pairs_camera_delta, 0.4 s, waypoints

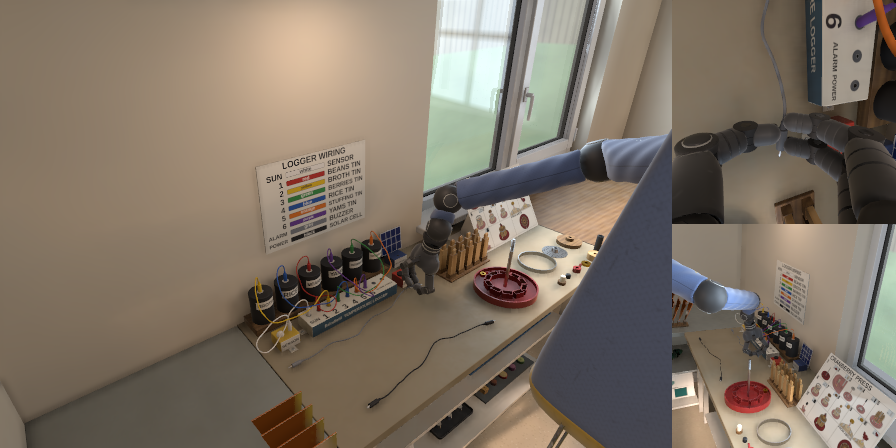R 269 214 1466, -18 76 63, -46 -63 62, 3, tips 0 -16 159, 15 9 160, -15 11 160. Base. Camera 937, -3 -89 -46

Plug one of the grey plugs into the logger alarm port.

position x=-13 y=-30 z=-21 rotation rx=+3.2 ry=+0.3 rz=+29.1 grip=-3 thumb thumb_x=+0 thumb_y=+8 thumb_z=-5 index index_x=+0 index_y=-7 index_z=-4 middle middle_x=+0 middle_y=-8 middle_z=-4 | base forward=+0 left=+0 turn_left=+0.0
